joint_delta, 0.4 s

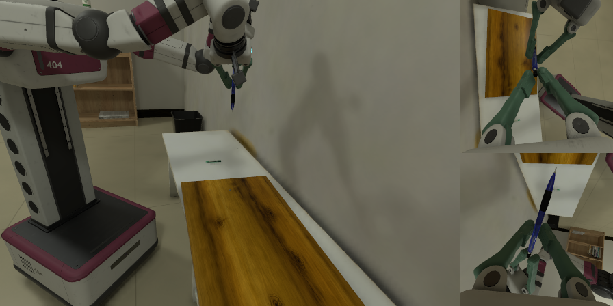R joints 87 -6 41 60 -100 116, 542 135 415, -18 68 -71, -94 -34 -9, 10. L joints 57 43 105 91 -111 -151, 514 188 462, 20 -61 -77, -54 -72 43, 7. Torso joints 484. Camera 798 -448 510, -36 83 -43, 90 43 7

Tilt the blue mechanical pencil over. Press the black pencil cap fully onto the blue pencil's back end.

R500500500500500500491 L499495501494499500498
